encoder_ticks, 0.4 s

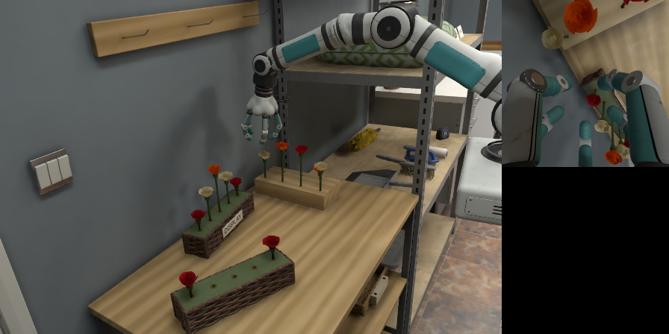R joints 6 51 59 -2 58 -99, 801 -83 279, 20 -5 -98, -7 100 -6, 62, tips 0 -39 147, 37 -12 147, 23 32 147, -23 31 146, -37 -12 147. Torso joints 774. Base. Camera 144 1067 744, 48 -78 -40, -87 -49 -8
2117,2632,2719,2030,2707,917,62,0,-39,147,37,-12,147,23,32,147,-23,31,146,-37,-12,147,774,0,0,2048

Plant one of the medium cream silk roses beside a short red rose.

2186,2725,2590,2037,2717,762,62,0,-38,147,36,-11,147,23,31,147,-23,31,146,-37,-12,147,774,0,0,2048
